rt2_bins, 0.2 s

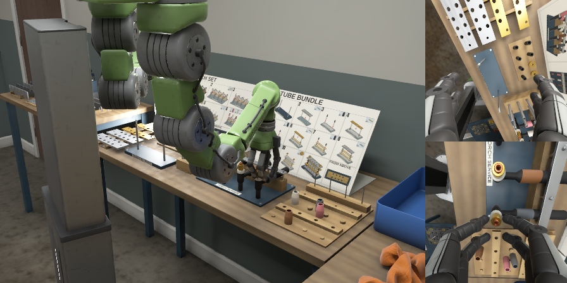R 462 13 952, 0 0 -100, 94 34 0, 23, tips 19 -20 147, 18 19 147, -18 19 146, -18 -19 146. L 301 589 1068, 0 0 -100, 100 -9 0, 126, tips 18 74 147, 18 -74 147, -18 -74 147, -18 74 147. Base. Camera -263 -995 1529, 44 82 -35, 88 -48 0

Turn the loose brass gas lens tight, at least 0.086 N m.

0 129 128 127 128 128 138 210 128 128 128 128 128 128 128 128 128 128 127 128 128 128 128 128 128 128 0 128 128 128 128 128 128 128 128 128 128 128 128 128 128 128
